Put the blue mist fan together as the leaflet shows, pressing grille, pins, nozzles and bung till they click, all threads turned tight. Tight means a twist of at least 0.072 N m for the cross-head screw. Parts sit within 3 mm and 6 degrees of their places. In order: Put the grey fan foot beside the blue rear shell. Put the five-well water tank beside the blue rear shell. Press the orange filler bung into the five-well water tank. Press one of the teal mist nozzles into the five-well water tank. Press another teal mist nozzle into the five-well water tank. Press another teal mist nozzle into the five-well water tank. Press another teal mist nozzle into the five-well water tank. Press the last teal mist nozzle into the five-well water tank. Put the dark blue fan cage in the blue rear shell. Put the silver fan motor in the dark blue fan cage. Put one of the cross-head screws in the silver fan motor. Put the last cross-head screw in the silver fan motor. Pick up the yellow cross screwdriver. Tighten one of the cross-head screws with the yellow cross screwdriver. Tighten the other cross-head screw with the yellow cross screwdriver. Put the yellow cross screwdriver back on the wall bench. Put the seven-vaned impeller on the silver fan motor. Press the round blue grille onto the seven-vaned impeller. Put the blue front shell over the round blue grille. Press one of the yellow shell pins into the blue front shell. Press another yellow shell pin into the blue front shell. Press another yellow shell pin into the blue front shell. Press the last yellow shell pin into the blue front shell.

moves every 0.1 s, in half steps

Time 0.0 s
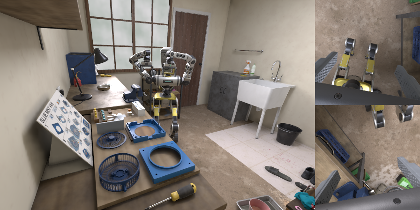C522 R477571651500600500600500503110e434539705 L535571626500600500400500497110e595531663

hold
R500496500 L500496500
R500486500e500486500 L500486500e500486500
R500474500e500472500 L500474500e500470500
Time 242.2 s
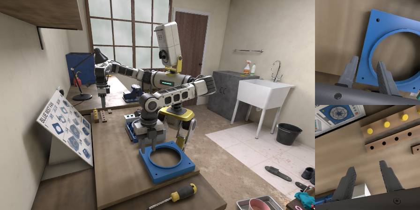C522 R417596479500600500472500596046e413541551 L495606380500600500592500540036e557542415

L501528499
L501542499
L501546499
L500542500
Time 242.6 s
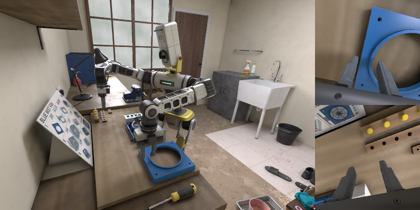C522 R417596479500600500472500596046e413541551 L495614380500600500592500540036e557546415

L500532500
L500526500
L500520500
L500512500
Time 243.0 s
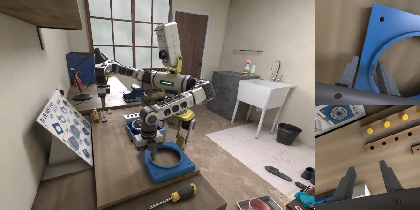C522 R417596479500600500472500596046e413540551 L495619380500600500592500540036e556549414

L500504500
hold
L500500500500500500475
L500500500
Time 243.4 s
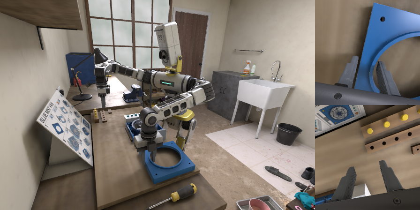C522 R417596479500600500472500596046e413540551 L495620380500600500592500540034e556549414

hold
hold
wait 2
L500480500
L500458500
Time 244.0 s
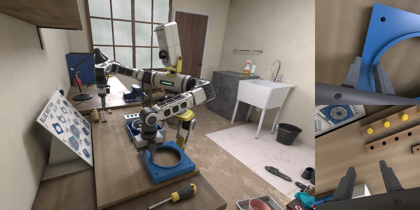C522 R417596479500600500472500596046e413541551 L495619380500600500592500540025e557548414

L500430500
L500410500
L498410506
L498426517
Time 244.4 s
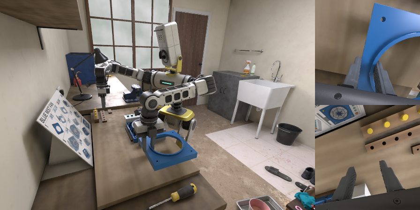C522 R417596479500600500472500596046e413540551 L495602380499600500592501540025e558541416

L494454540e510464509
L491478564e515466508
L487496587
L485502602
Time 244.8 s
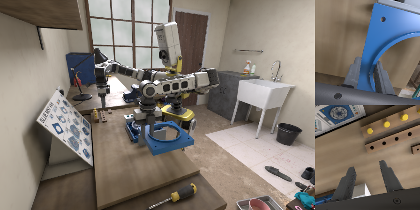C522 R417596479500600500472500596046e413540551 L493596393500600499592501540025e561534417

L484506609
L484506611
L484506611
L484504609
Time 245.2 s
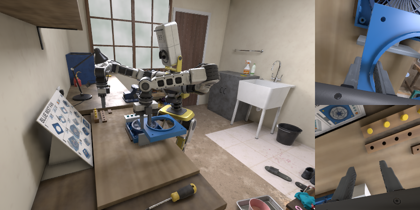C522 R417596479500600500472500596046e412540551 L489597417500600499591501540025e560529419

L483504610
L484506609
L484506603
L486504594
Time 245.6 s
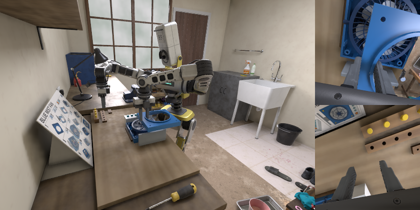C522 R417596479500600500472500596046e412540551 L485598440500600500592501540025e553525423

L490504571500498500500
L493502547
L497500524
hold
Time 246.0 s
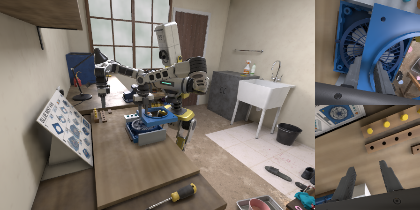C522 R417596479500600500472500596046e413540551 L484599452500600499591501541025e548523426

L500500500
hold
L497500497
L481500491499500499500
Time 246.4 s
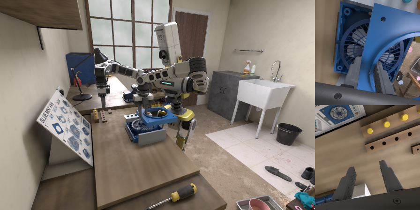C522 R417596479500600500472500596046e413540551 L483599451499600499591501541025e548523426

L464500484
L446500476497502497500
L439500473494500498500
L445504475494500498500
